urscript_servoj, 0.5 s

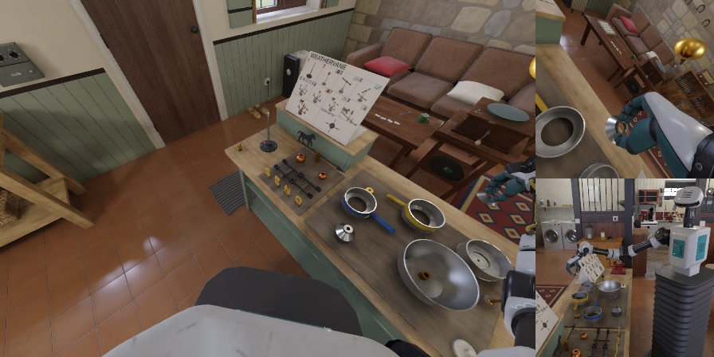R joints 35 50 64 38 -69 -2, 509 -655 236, -2 -7 -100, 94 -34 0, 25, tips 15 27 124, 24 67 125, 6 68 126, -10 43 56, -22 42 51. Torso joints 397. Base. Camera 74 6 733, 61 11 -79, 17 -99 -1
servoj([0.6165, 0.8720, 1.1102, 0.6626, -1.1959, -0.0372])
rq_move(188)
set_thumb([0.015, 0.027, 0.124])
set_index([0.024, 0.067, 0.125])
set_middle([0.006, 0.068, 0.126])
set_ring([-0.010, 0.043, 0.056])
set_little([-0.022, 0.042, 0.051])
set_torso([0.397])
set_base([0.000, 0.000, 0.0000])

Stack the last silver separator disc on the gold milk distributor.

servoj([0.6156, 0.8712, 1.1151, 0.6604, -1.1978, -0.0338])
rq_move(227)
set_thumb([0.016, 0.036, 0.122])
set_index([0.023, 0.062, 0.124])
set_middle([0.006, 0.064, 0.124])
set_ring([-0.011, 0.043, 0.056])
set_little([-0.021, 0.041, 0.052])
set_base([-0.084, -0.049, -0.2062])
